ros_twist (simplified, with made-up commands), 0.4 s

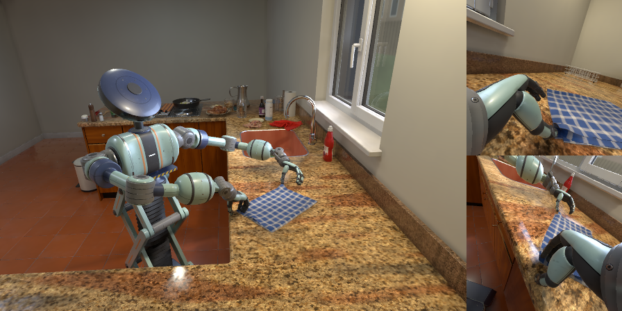R 465 185 18, -15 4 -99, 9 100 3, 36, tips 15 21 124, 21 73 125, 4 73 125, -12 73 121. L 520 548 34, 35 -73 -59, -93 -21 -29, 70, tips 15 -4 125, 21 -89 125, 4 -89 125, -13 -90 122. Camera 1242 -621 771, -64 66 -39, 73 68 -3

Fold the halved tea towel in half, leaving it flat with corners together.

right_twist: {linear: {x: 0.000, y: 0.000, z: 0.000}, angular: {x: 0.00, y: 0.00, z: 0.00}}
right_gripper: {position: 0.039}
right_thumb: {thumb_x: 0.000, thumb_y: 0.000, thumb_z: 0.000}
right_index: {index_x: 0.000, index_y: 0.000, index_z: 0.000}
right_middle: {middle_x: 0.000, middle_y: 0.000, middle_z: 0.000}
right_ring: {ring_x: 0.000, ring_y: 0.000, ring_z: 0.000}
left_twist: {linear: {x: -0.001, y: -0.049, z: 0.000}, angular: {x: -0.01, y: 0.00, z: 0.00}}
left_gripper: {position: 0.070}
left_thumb: {thumb_x: 0.000, thumb_y: 0.000, thumb_z: 0.000}
left_index: {index_x: 0.000, index_y: 0.000, index_z: 0.000}
left_middle: {middle_x: 0.000, middle_y: 0.000, middle_z: 0.000}
left_ring: {ring_x: 0.000, ring_y: 0.000, ring_z: 0.000}
